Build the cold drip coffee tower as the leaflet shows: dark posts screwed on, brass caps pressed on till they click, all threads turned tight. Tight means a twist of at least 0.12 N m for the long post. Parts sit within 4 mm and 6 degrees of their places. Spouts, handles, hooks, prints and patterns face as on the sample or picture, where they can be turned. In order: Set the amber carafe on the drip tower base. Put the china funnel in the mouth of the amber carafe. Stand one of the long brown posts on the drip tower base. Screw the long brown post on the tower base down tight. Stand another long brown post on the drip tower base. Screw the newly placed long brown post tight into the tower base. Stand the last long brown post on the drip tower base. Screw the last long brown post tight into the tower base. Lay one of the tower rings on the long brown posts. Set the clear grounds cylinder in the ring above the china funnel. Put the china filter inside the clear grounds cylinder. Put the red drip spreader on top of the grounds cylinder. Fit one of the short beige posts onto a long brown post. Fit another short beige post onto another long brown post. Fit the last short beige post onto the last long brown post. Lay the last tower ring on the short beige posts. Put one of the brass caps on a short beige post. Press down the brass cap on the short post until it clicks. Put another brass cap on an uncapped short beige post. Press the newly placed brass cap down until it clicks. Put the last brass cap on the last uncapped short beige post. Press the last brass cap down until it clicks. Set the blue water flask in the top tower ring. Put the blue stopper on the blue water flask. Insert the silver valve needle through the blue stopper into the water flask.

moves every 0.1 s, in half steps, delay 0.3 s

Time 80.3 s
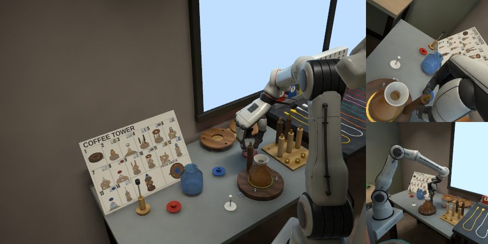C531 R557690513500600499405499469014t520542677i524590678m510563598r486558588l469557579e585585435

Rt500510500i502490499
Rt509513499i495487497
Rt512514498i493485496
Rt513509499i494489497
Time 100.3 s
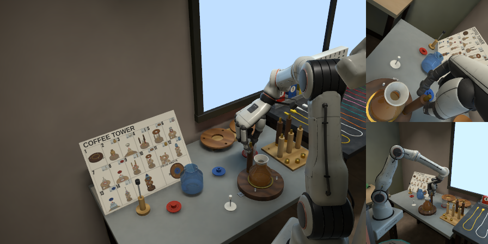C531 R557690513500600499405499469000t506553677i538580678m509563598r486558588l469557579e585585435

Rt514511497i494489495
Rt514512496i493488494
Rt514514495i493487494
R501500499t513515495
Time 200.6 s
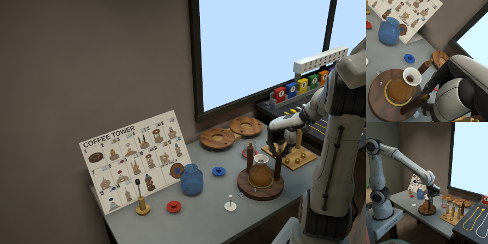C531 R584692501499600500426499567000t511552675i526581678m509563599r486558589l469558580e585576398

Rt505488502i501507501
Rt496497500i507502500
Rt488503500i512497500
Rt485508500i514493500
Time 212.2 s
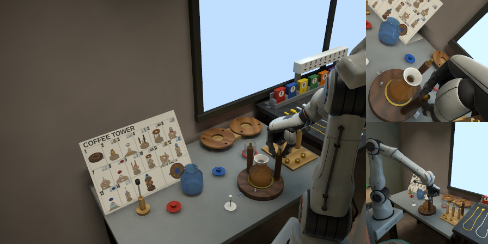C531 R584692501499600500426499567000t511552675i527581678m509563599r486558589l469558580e585576398

Rt507488501i500507500
Rt498496500i504503499
Rt490501500i511499500
Rt485506500i514495500
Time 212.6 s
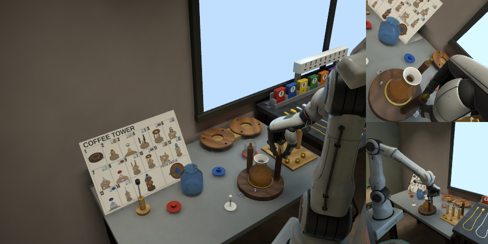C531 R584692500499600500426499567009t517544677i522584678m510563599r486558589l469558580e585576398

Rt487509500i513492500
Rt494510500i505491499
Rt504512500i497489498
Rt511514499i492485496
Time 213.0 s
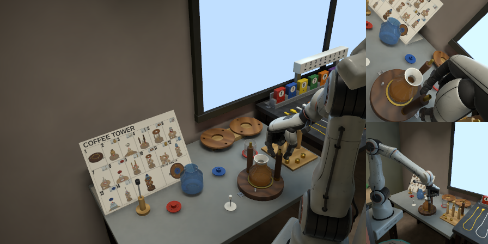C531 R583692500499600500426499567011t509542677i534585678m509563599r486558589l469558580e584576397

Rt514508499i493487496
Ri494488496
Rt513507499i494489495
Rt514508498i494488494
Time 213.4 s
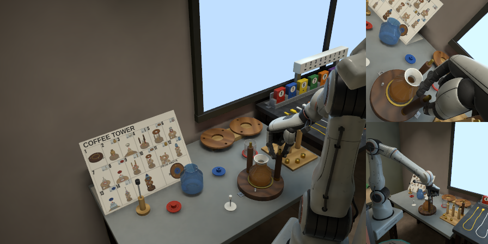C531 R583692500499600500426499567000t505553677i538577678m509563599r486558589l469558580e584576397

Rt514508498i493488494
Rt515508497i493487494
Rt516509497i494487494
R500498494t516509497i496486495
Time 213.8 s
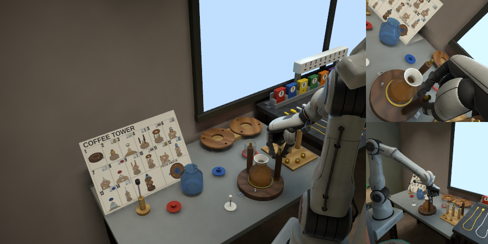C531 R583692500498600500426499567000t508552676i534579679m509563599r486558589l469558580e584576398

Rt515510497i498487495
Rt509492501i497503500
Rt508490502i499505500
Rt507488502i500507501
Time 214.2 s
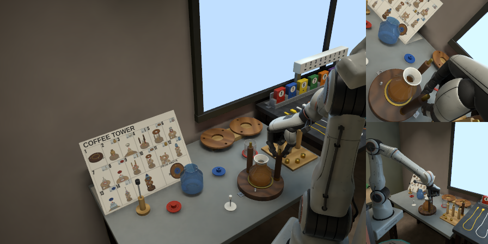C531 R584692501499600500426499567000t512552675i525581678m509563599r486558589l469558580e585576398

Rt500495500i502504500
Rt493500500i508501500
Rt486505500i513496500
Rt485509500i514492500
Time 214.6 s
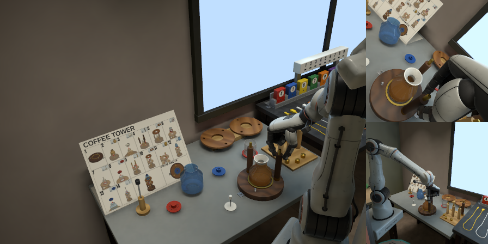C531 R583692500499600500426499567012t520541677i523585678m510563599r486558589l469558580e584576398

Rt491509500i508491500
Rt501510499i500490498
Rt509513499i494487496
Rt512514498i492484494
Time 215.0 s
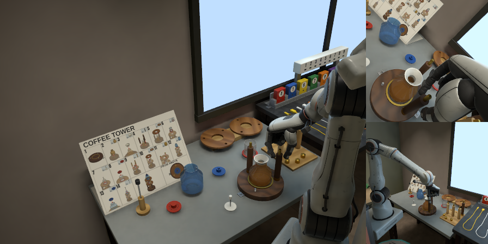C531 R583692500499600500426499567008t506544677i537583678m509563599r486558589l469558580e584576397

Rt512507500i493488496
Rt513507499
Rt514507499i494488495
Rt514508498i494488494
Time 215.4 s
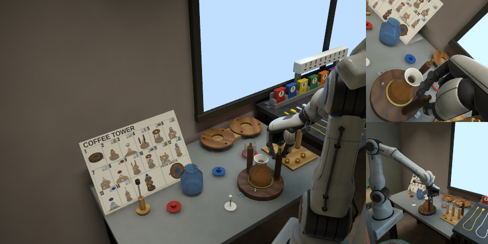C531 R583692500499600500426499567000t506553677i538577678m509563599r486558589l469558580e584576397

Rt514509497i493487494
Rt515509497i493487494
Rt515509496i494486494
Rt515510497
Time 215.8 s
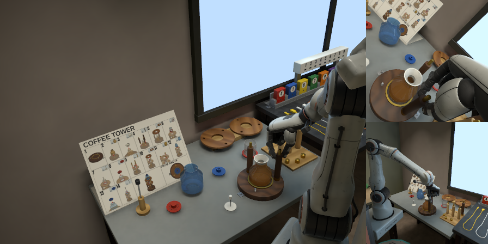C531 R583692500499600500426499567000t508552676i534580679m509563599r486558589l469558580e584576398

Rt515510497i499487495
Rt508492502i498504500
Rt507488502i499507501
Rt506489502i500507501
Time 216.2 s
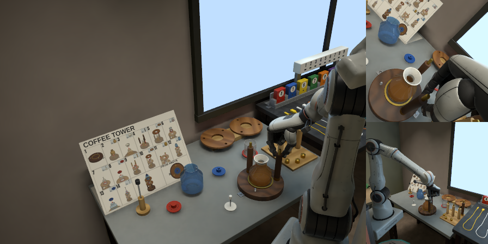C531 R584692501499600500426499567000t512551675i524580677m509563599r486558589l469558580e585576398

Rt497496500i505503500
Rt489502500i512498500
Rt485507500i515494500
Rt488509500i512492500
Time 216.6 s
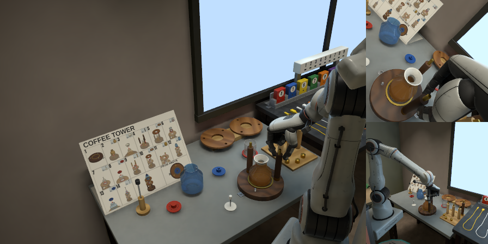C531 R583692500499600500426499567013t519540677i523586678m510563599r486558589l469558580e584576398

Rt496510500i503491499
Rt506512499i495488497
Rt512514498i492485495
Rt513508499i493488496
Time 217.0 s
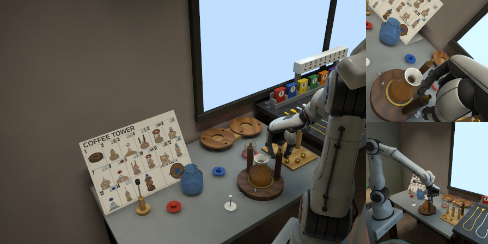C531 R583692500499600500426499567006t504546677i539581678m509563599r486558589l469558580e584576397

hold
Rt513507499i494488495
Rt514508498i494488494
Rt515508497i494488494
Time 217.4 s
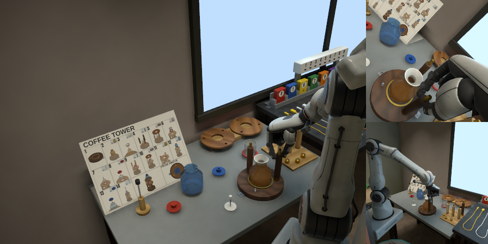C531 R583692500499600500426499567000t506553676i537578678m509563599r486558589l469558580e584576397

Ri494487494
Rt515509497i494486494
Rt515510497
Rt515510497i498487495
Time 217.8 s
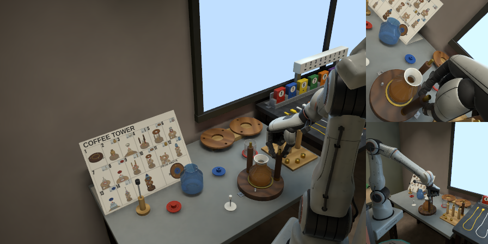C531 R583692500499600500426499567000t509552676i532580678m509563599r486558589l469558580e584576398

Rt509493501i497503500
Rt508489502i498506501
Rt507489502i499507501
Rt500496500i504504500
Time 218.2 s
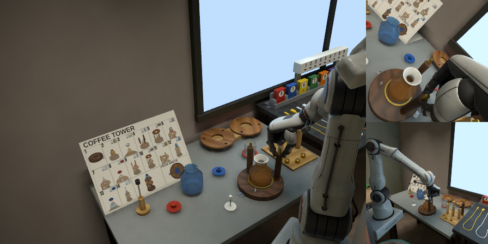C531 R584692501499600500426499567000t512551675i524580677m509563599r486558589l469558580e585576398

Rt491500500i509500500
R500500500t486505500i514495500
Rt485509500i513492500
Rt493510500i507491499
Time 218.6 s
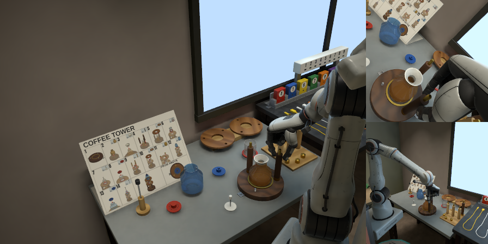C531 R583692500499600500426499567014t519540677i524587678m510563599r486558589l469558580e584576397

Rt503511500i499490498
Rt511513499i493486496
Rt512513498i492484495
Rt512507499i493488496
